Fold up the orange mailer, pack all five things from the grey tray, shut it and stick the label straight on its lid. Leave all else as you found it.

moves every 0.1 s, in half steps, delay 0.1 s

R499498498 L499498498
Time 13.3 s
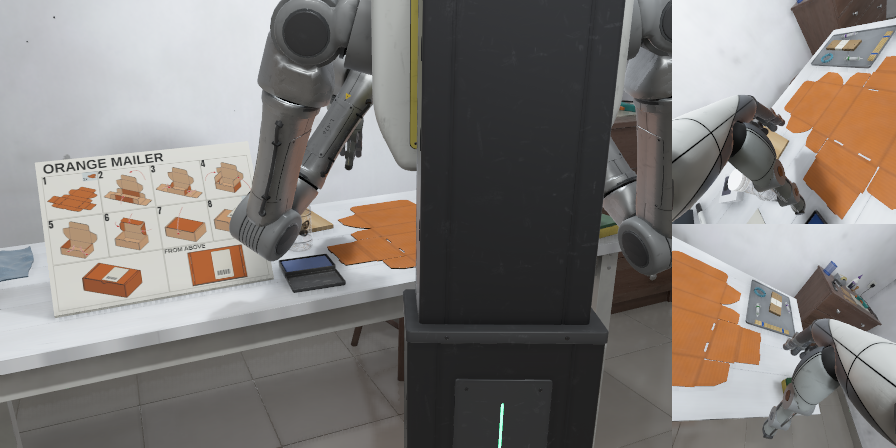C519 R615581573500600500507500600104t509490633i525612635m507613635r489613631e630591489 L504572574500600500493500400104t509510633i525388635m506387635r489387631e462587508

B499497504
B495487513
L503498496 B491475525
B488463537
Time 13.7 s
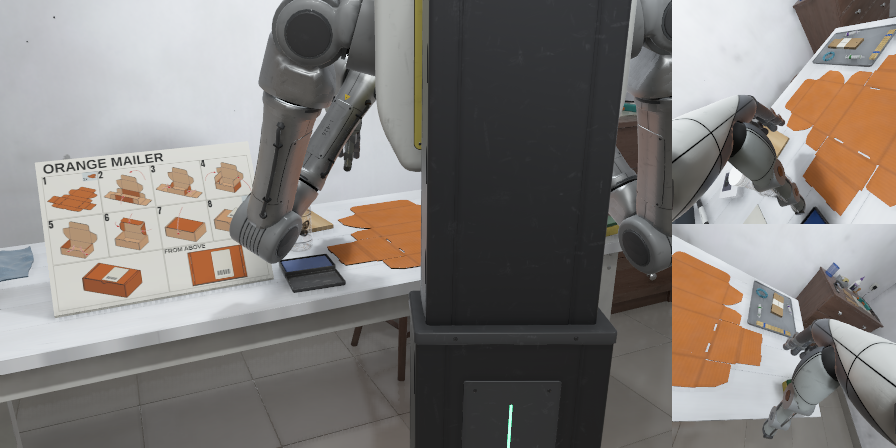C519 R614581574500600500504500600104t509490633i525612635m507613635r489613631e631591490 L503572572500600499496499400104t509510633i525388635m506387635r489387631e464587506

B485453547
B482446555
R502500499 B481441560
B481439562
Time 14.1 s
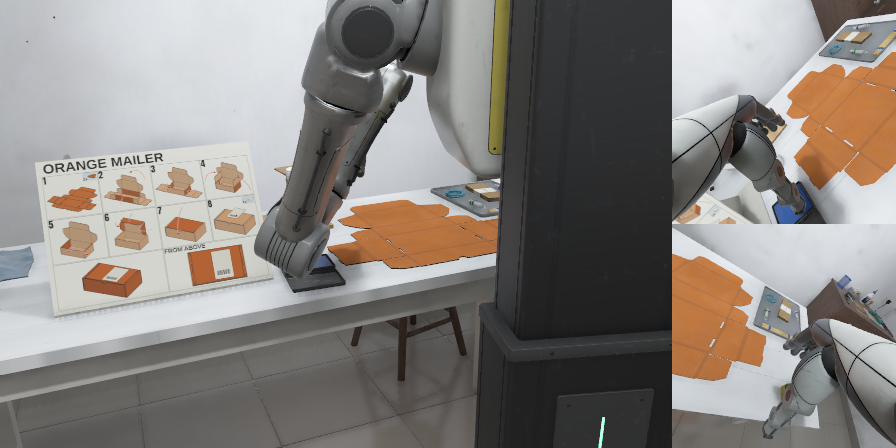C519 R617581574500600500490500599104t509490633i525612635m507613635r489613631e644591493 L508572556500600500510500401104t509510633i525388635m506387635r489387631e476587487

B482441561
B483445556
B484452549
B487461540
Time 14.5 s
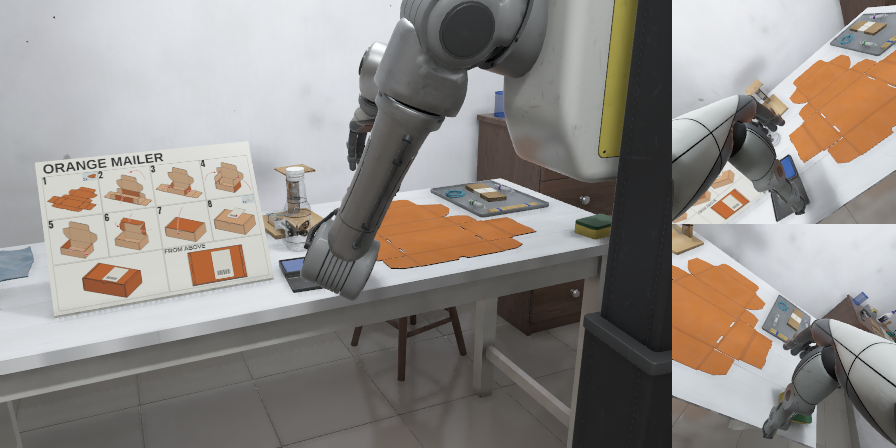C519 R619581576500600500471500596104t509490633i525612635m507613635r489613631e663591503 L515572538500600500529500404104t509510633i525388635m506387635r489387631e500587461

B491473528
B494485516
hold
hold
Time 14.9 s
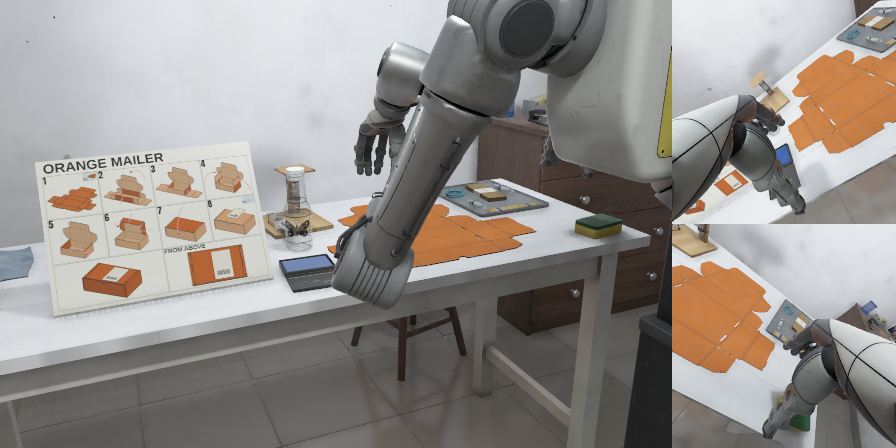C519 R620581577500600500465500594104t509490633i525612635m507613635r489613631e667591507 L518572533500600500535500406104t509510633i525388635m506387635r489387631e507587455

hold
hold
hold
R504504498 L504502498
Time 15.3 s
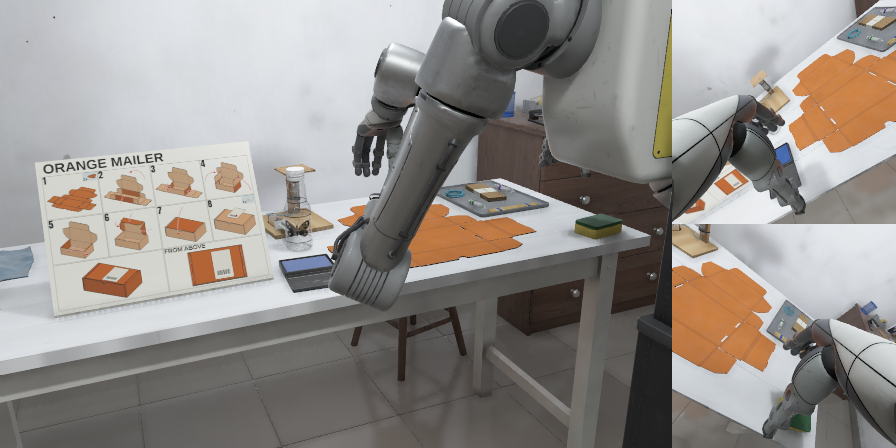C519 R619581577500600500466500594104t509490633i525612635m507613635r489613631e668591506 L518572533500600500535500406104t509510633i525388635m506387635r489387631e507587455

R499516498e498518501 L499518498e500518500
R499532498e497536504 L499534498e498536501
R499544498e499544503 L499544498e498544501
R500544500e502542499 L502544499e500542500
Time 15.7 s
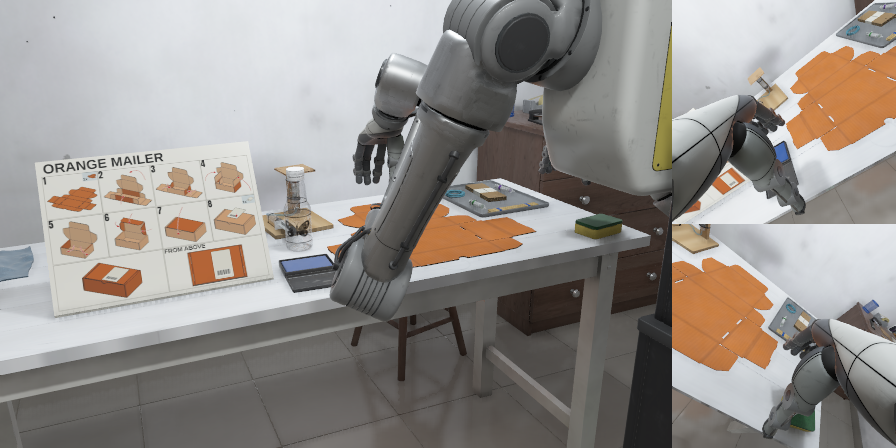C519 R619587577500600500466500594104t509490633i525612635m507613635r489613631e668598506 L518579533500600500535500406104t509510633i525388635m506387635r489387631e507593455

R501538497e499540503 L501536497e499540503
R503522496e496528506 L501520497e499528507
hold
hold
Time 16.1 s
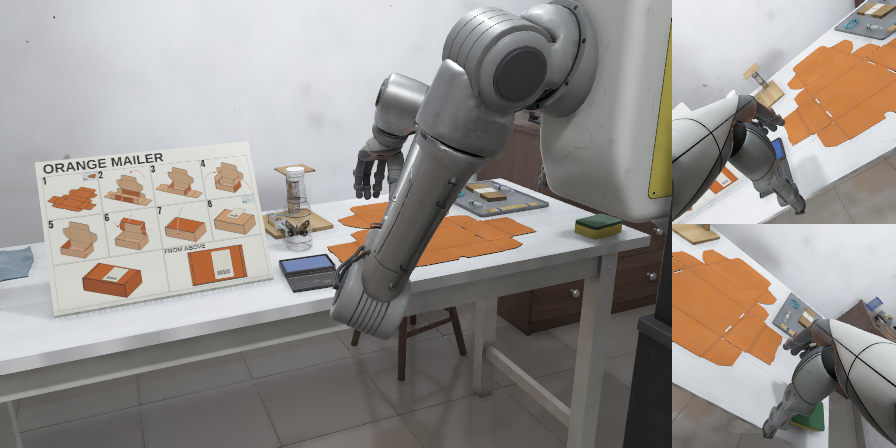C519 R619593577500600500466500594104t509490633i525612635m507613635r489613631e667604506 L518584533500600500535500406104t509510633i525388635m506387635r489387631e507599455

hold
L501500497
hold
R489504519497500499500t500503501i500497501m500497500r500497500 L492508520497502499500t500499500i500501500r500503500
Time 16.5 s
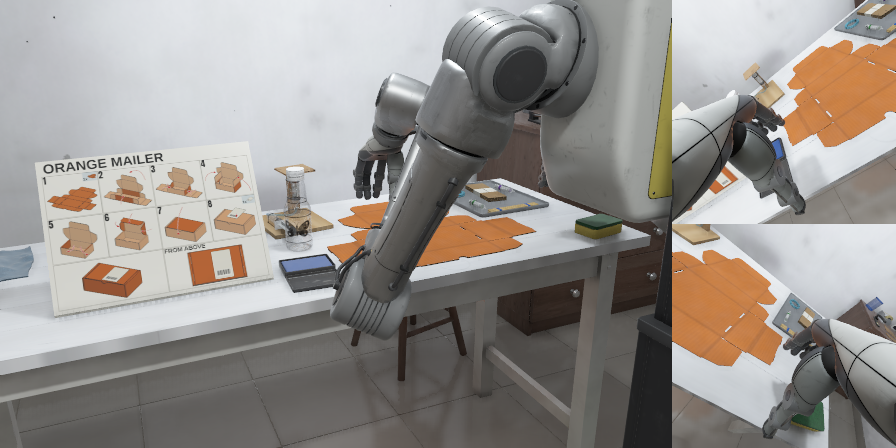C519 R619593576500600500466500594104t509490633i525612635m507613635r489613631e668604506 L518584533500600500535500406104t509510633i525388635m506387635r489387631e507599455

R469512554495498498500t501507501i500493501m500493500r500493500 L474524556492506497500t500492502i500504501m500502500
R453518580494496496500t501509500i500491500m500490500r500490500 L462536584487508497500t500498500i500501500m500501500r500501500
R449520586494496496500t502510500i500490499m500490500r500490500 L456540594487510497500i500501500m500502500r500501500
R451520585495498498500t502509500i500491499m500490500r500490500 L457538593489510496500
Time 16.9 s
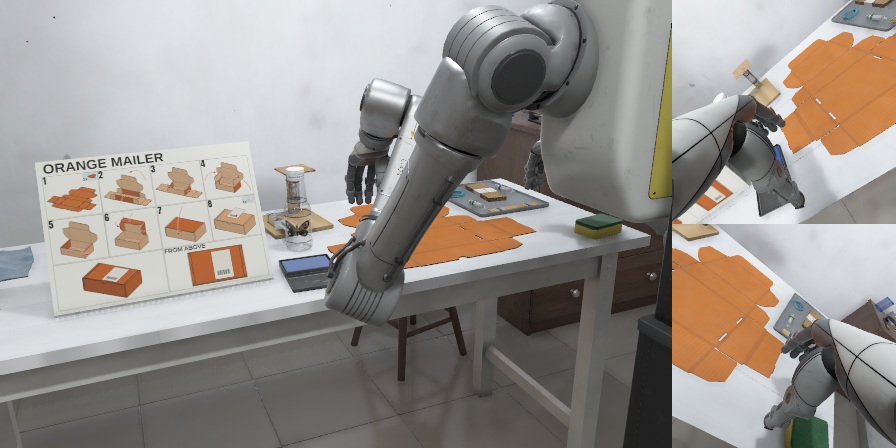C519 R611597591503600494463506593085t510500634i525601635m506602635r489602631e661599518 L511591548502600491529490405101t509506634i525390635m506389635r489389631e503595464

R452520582495498498500t502510500i500491500m500490500r500490500 L459538588491508496500t500501500
R453528580495498498500t501504500i500495500m500495500r500495500 L462544584492508497500
R458540577496498500500t501503500i500496500m500495500r500496500 L463554582493506499500r500499500
R465556569498498501500t500503500m500499500 L468566574496504497500
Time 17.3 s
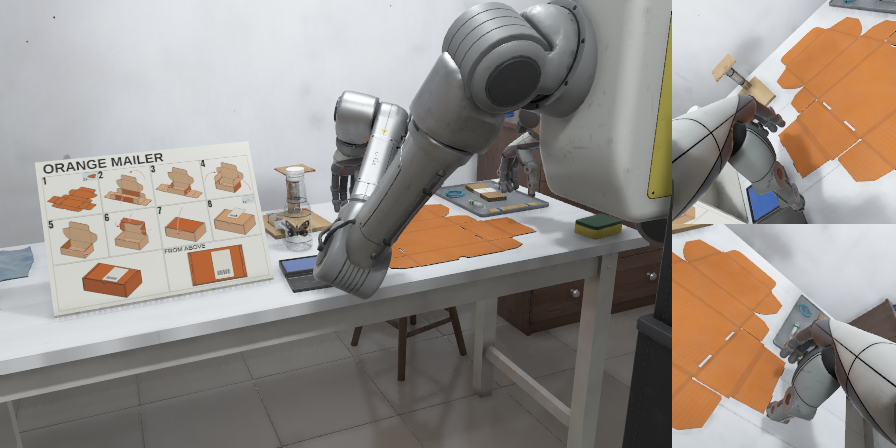C519 R601604609505599488462513592069t512508634i525593635m506593635r489594631e654593530 L502601566504598482523481404101t509508634i525391635m506390635r489390631e500588475

R473570558t501515499i500492500m500496499 L475576562499502498500
R483560538503500501500t500501500i500499500m500499500 L485564541503502501500
R492530515 L493532517
R498506501t499494500
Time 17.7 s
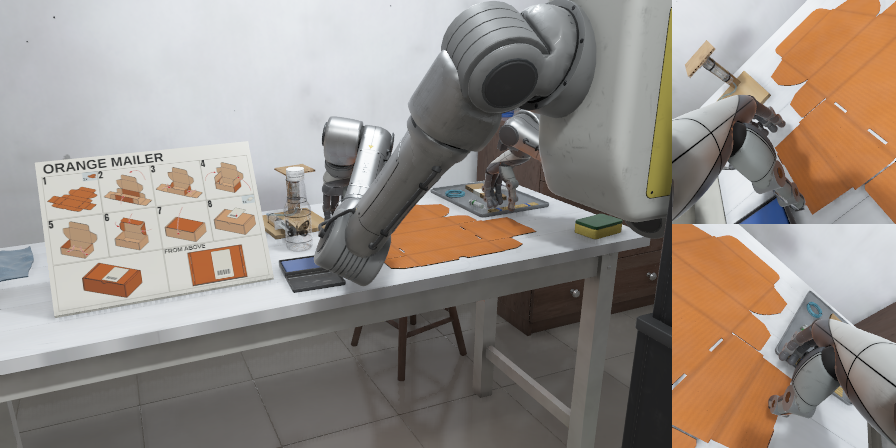C519 R597615618505599487462514591059t513515634i525589635m506591635r489592631e651591533 L498614576504598480521479404101t509507634i525391635m506390635r489389631e501587479

hold
hold
hold
R502520499 L502520499
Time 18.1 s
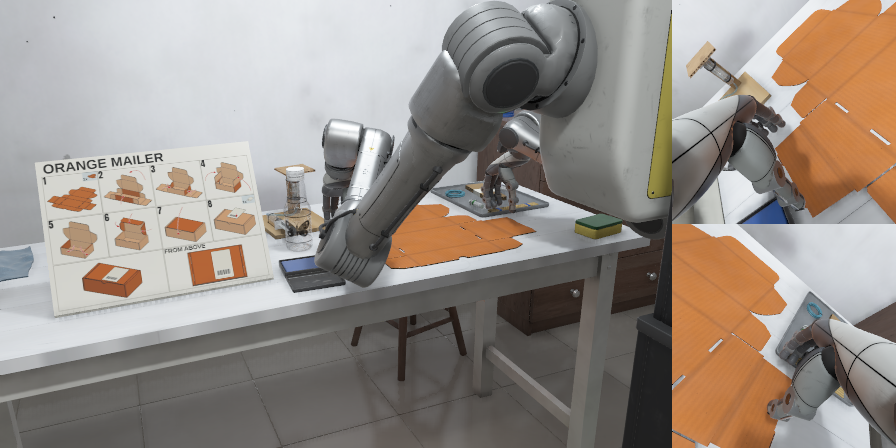C519 R597615618504599489462512592064t512511634i525591635m506591635r489592631e651591532 L498614576504598481521481404101t509507634i525391635m506390635r489389631e501587478

R501538497 L501538497
R501538497 L501538497
R501524497 L501526497
R503512496 L503512496
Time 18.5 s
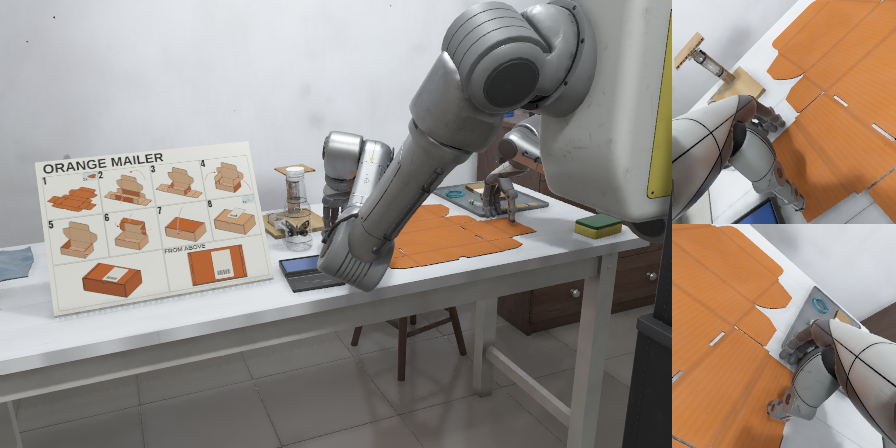C519 R597622618504599489462512592063t512511634i525591635m506589635r489592631e651592531 L498620576504598481521481404101t509507634i525391635m506390635r489389631e502589477

R504508494 L504508494
R504506494m500503500 L504506491
R505504488 L507506487
R511504472 L509504478m500503501
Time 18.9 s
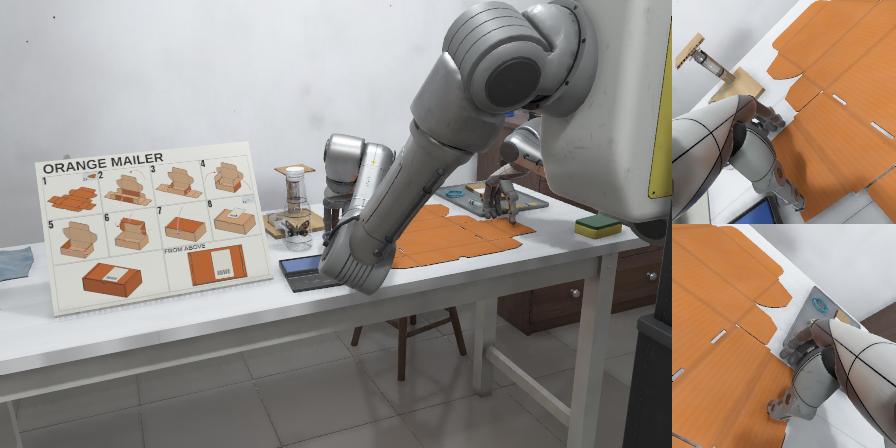C519 R597622617504599490462511592064t512511634i525592635m506591635r489592631e652593529 L499621575503598483522483404102t509507634i525391635m506387634r489389631e503590475

R516504461m500501501 L513504469m501505502
R520504454 L513504464m501506502
R520504454i500497501 L513504464
R518504460496494497500m500498500 L513504464m500506501
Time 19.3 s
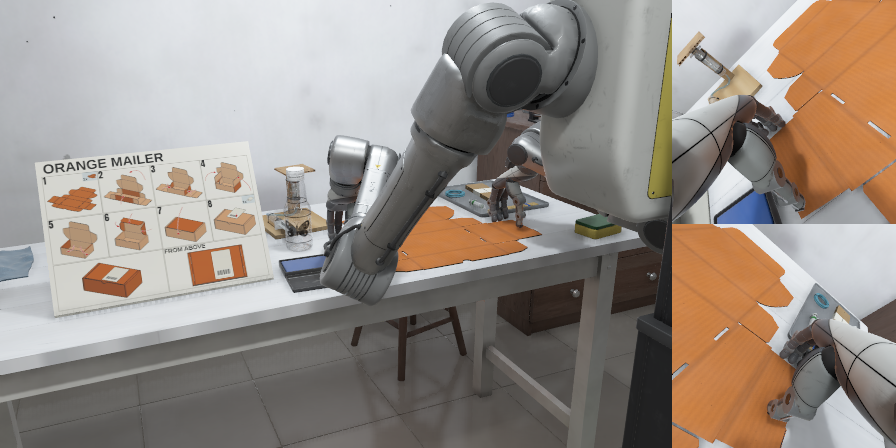C519 R600622608504599490462510592066t512511634i525592635m506594635r489592631e656597522 L501621569503599483522483404102t509507634i525390635m507388635r489389631e503593469

R516504465496488497500 L513504464495504498500
R518504469497484499500m500497501 L511504463495508498500m500505501
R518504469497484499500 L509504464495510498500
R518504469497484499500i500497500m500499500 L508504462497510499500
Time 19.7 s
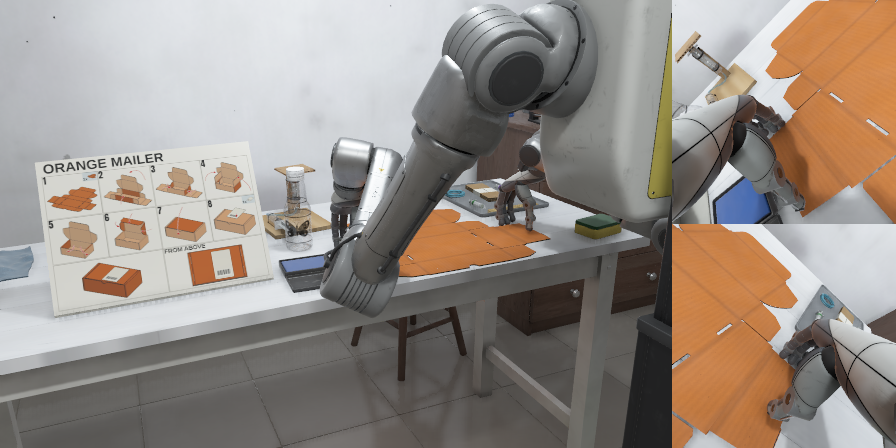C519 R604622602505599491453510588065t512511634i525592636m506591636r489592631e661599518 L503621562503598483517482403101t509507634i525390635m506391635r489389631e503595463

R519506470496484497500i500498499 L508506462497512499500
R519504470495484498500 L509504464495512498500
R518504469496484500500 L509504464495512498500m500502501
R519504470497484499500 L509504464496512500500i500501501
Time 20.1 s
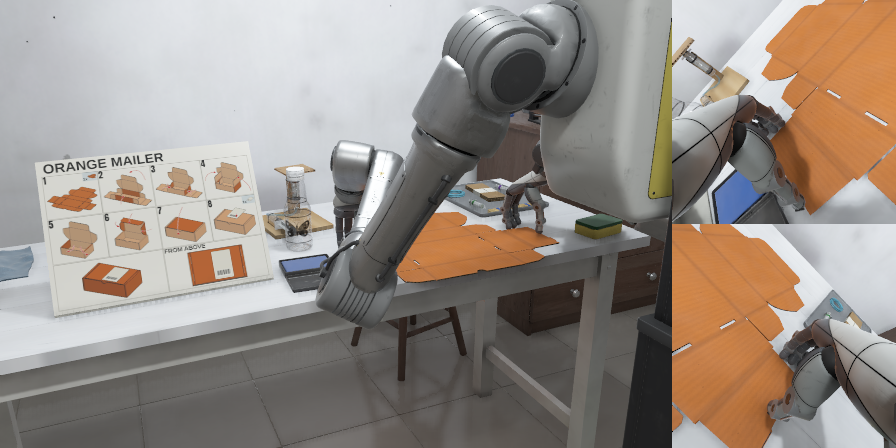C519 R607622596506599491443511581064t512511634i525590635m506591635r489592631e667600515 L505621555501598483509483402101t509507634i525390635m506391636r489389631e501596457

R516504470497484499500 L508506462497512499500m500502500
R516504470497484499500 L508506462496512497500
R517504471497484499500 L508504462495512498500m500501500
R517504471497484499500 L509504464495512498500
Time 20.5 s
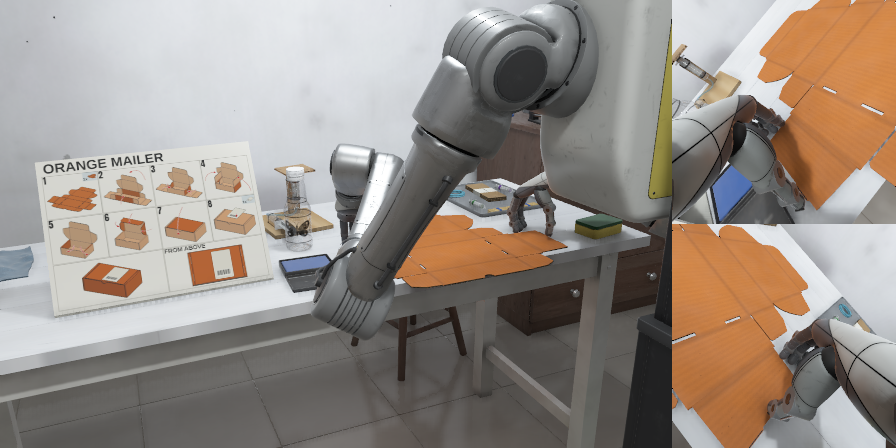C519 R610622591507599492435511575064t512511634i525590635m506591635r489592631e671601513 L506621549500599483502483401101t509507634i525389635m506392635r489389631e500596452

R516504470497484499500i501500501 L509504464496512500500i501503501m501500500
R518504469497484499500 L508504462496512500500
R516504470496484497500 L509504464496512500500i501504501
R517504471496484497500i500499500 L509504464496512500500
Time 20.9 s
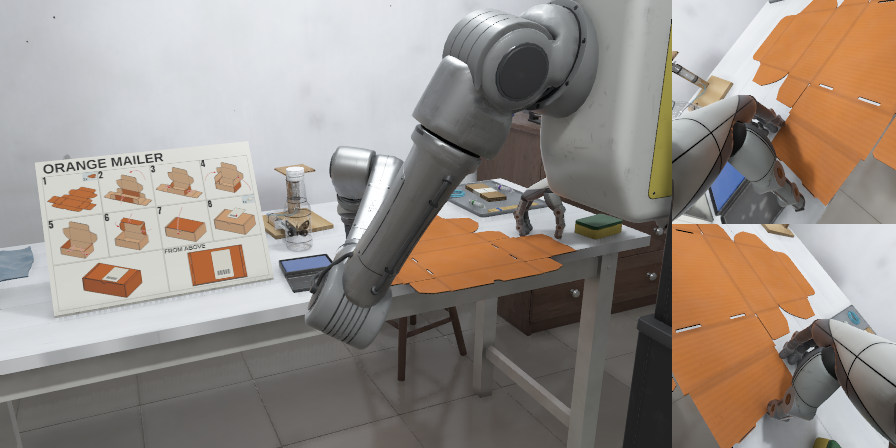C519 R613622585508599493427510567064t512511634i525592636m506591635r489592631e677601510 L507621542498598483493482402101t509507634i525389635m507391635r489389631e499596445

R515504472497484499500 L508504467496510500500
R511506481497490499500m500501500 L506504477497508499500m500500501
Ri500497500
R503504496 Lm499500500
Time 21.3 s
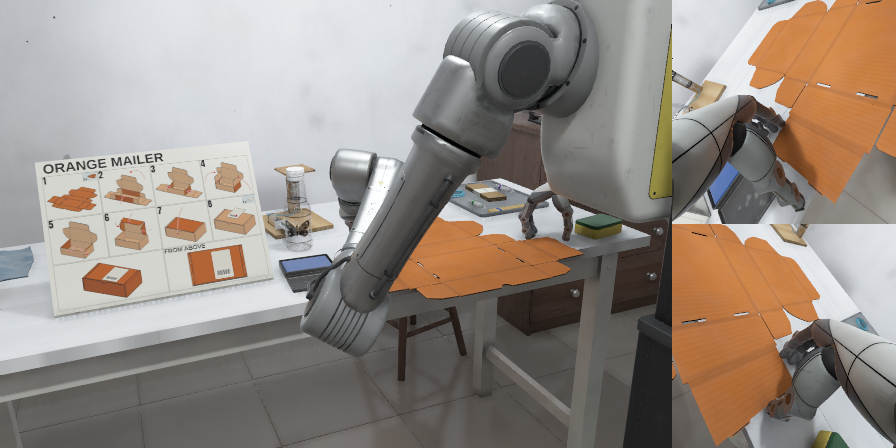C519 R615622581508599494421510561065t512511634i525592635m506591635r489592631e682600507 L508621537497599483487483402101t509507634i525390636m507390636r489389631e497596440

L501504497496500500500
Ri500497500
R502500499497498499500t500502500m500498500r500498500 L505500497497502499500
R500476513494490505500t501505500i500494500m500495500r500495500 L533480503502510499500
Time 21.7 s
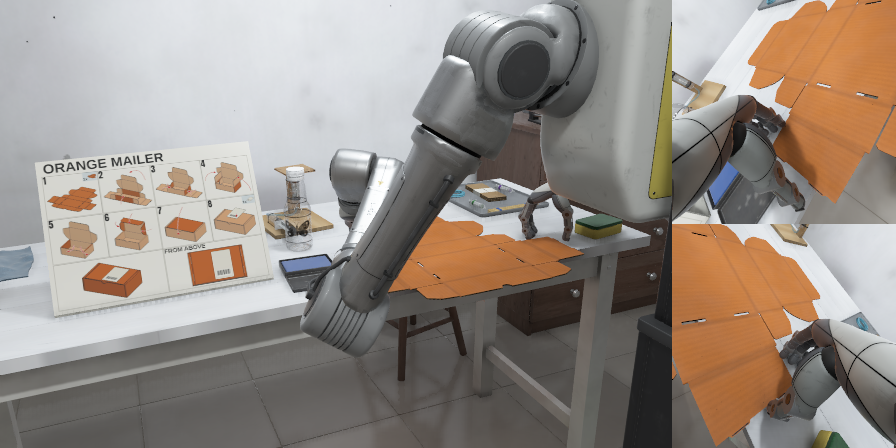C519 R615622581508599493421511560064t512511634i525591635m506591635r489591631e682600508 L509621537497598483487483402101t509507634i525391636m506390635r489389631e497596440

R498454528489482514500i500495500r500495500 L565458510507518501500
R495458530486478521500t501505500i500495500m500495500r500495500 L589464511512522501500i500499500m500499500
R492478524485478523500t501504500i500495500m500495500r500495500 L602484507514524502500i499498499
R490490521485478523500t501504500i500495500m500495500r500495500 L605498503516526501500
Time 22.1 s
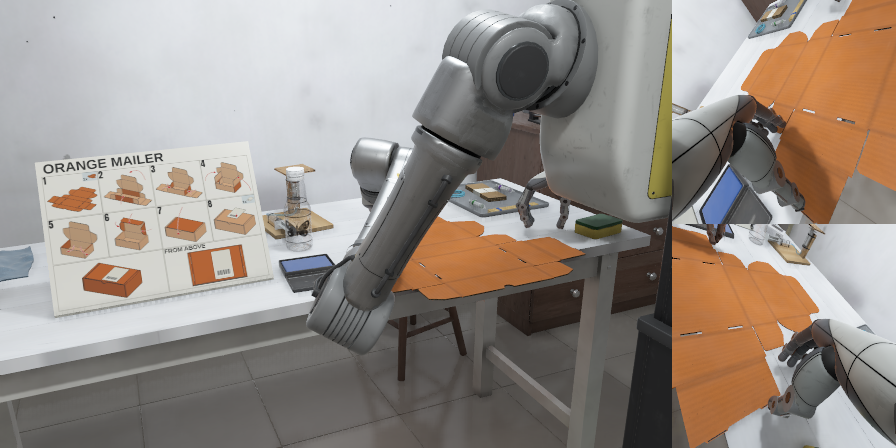C519 R614616586499599486413506549052t513517634i525585635m506585635r489586631e683597516 L523615539495599490475489404101t509507634i525391636m506390635r489389631e499597443

R489494519485476523500t501503500i500495500m500495500r500495500 L604502501515528499500
R489496519486476525500t501503500i500495500m500495500r500495500 L604504501515528499500
R490498521486478525500t501503500i500495500m500495500r500495500 L605504503517526498500
R489498519486478525500t501504500i500495500m500495500r500495500 L605504503517526498500
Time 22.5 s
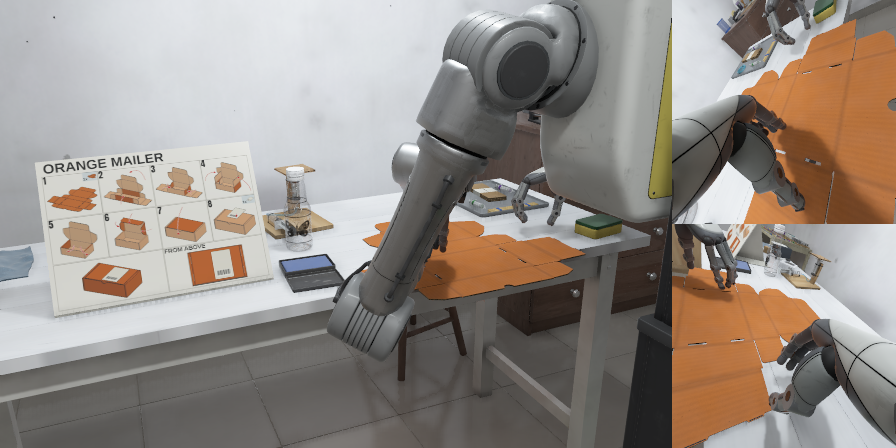C519 R610615591484594472405493531040t514521634i525577635m506578635r489578631e682592525 L548616541493600504454501411099t509508634i524395637m506390635r489389631e509601444

R489496519485478523500i500495500m500495500r500495500 L597508501515524499500
R488496520485478523500t501503500i500495500m500495500r500495500 L561526501511516499500
R488498520487476522500t500503500i500495500m500495500r500495500 L520542499
R485498519487476522500t501504500i500495500m500495500r500495500 L499534494508502494500
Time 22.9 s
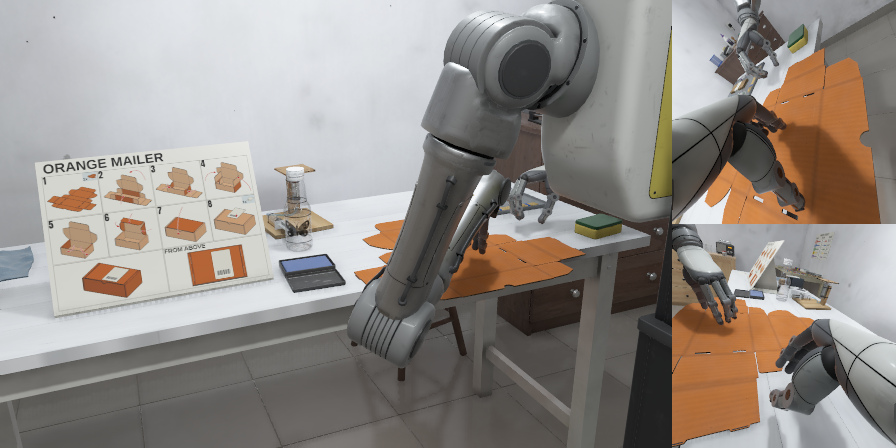C519 R607614595474587458404478516030t514525634i525571635m506571635r489572631e677587535 L562621542494599512443507418099t509507634i524395637m506390635r489389631e514603443

R487498518485478523500i500495500m500495500r500495500 L495514491514504488500
R487498518485478523500t501504500i500495500m500495500r500495500 L496502488518504487500
R488498520487478522500i500495500m500495500r500495500 L496504488519504488500
R486498521487478522500t501504501i500495500m500495500r500495500 L497506490519506488500
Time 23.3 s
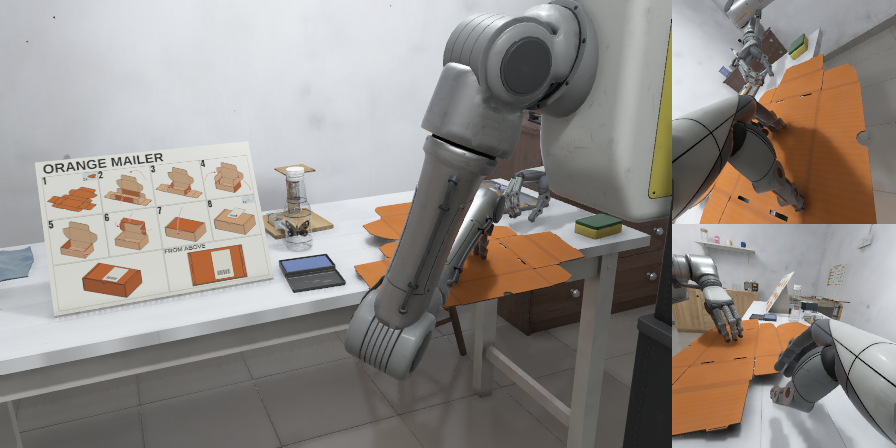C519 R604614598467576444407462503019t515529634i525564636m506565635r489565631e667579546 L562623540503597524442521421099t509507634i524395637m506390635r489389631e512603433

R487498518488478522500t501504501i500495500m500495500r500495500 L496504493518508487500
R491498509493486513500t501505500i500495500m500495500r500495500 L496504493516510487500
R490498498t501506500i500494500m500495500r500495500 L495506491516510487500
R459498480t501506500i500495500m500495500r500495500 L497506490516512487500
